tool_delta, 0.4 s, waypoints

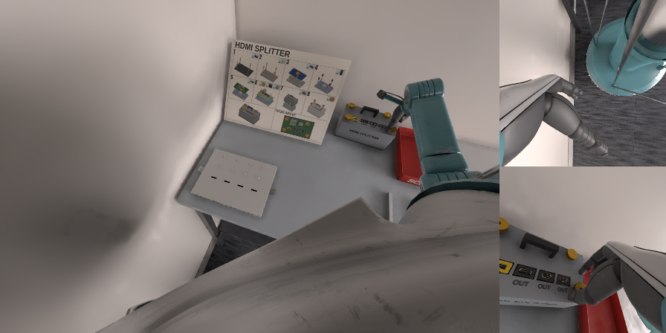R 514 528 517, 0 100 1, 76 -1 65, 23, tips 13 18 125, 15 69 125, 6 44 75. L -208 836 -229, 31 70 -64, 28 -71 -65, 96, tips 15 12 123, 21 -106 124, 4 -106 125. Base. Head -26 57. Camera 1480, 0 84 54, 100 0 0

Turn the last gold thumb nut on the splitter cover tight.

R497476499500500500492t502507499i500500500m500500500 L500500500 B500500500 E501500
